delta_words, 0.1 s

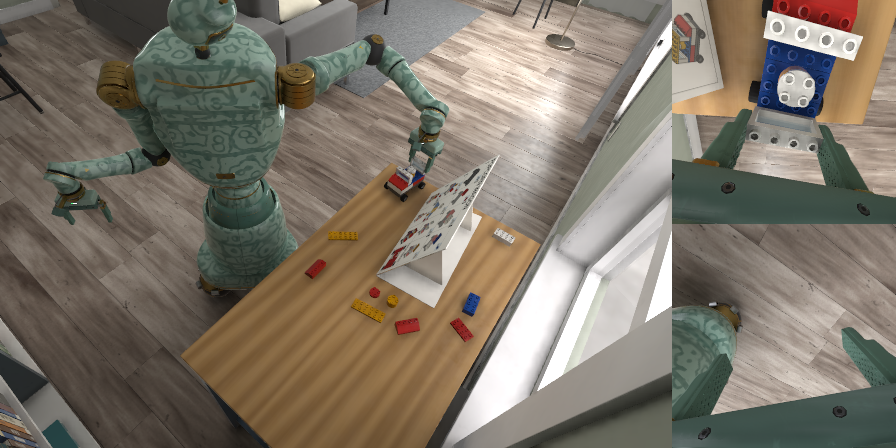R -778 1061 844, 0 100 -1, -99 0 -13, 110. L 349 913 1032, 0 100 0, -67 0 74, 63. Base. Camera 1741, 4 78 63, 100 -6 0

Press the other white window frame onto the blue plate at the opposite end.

R right 0 L up 3 tipaway 0 close 10 B500500500
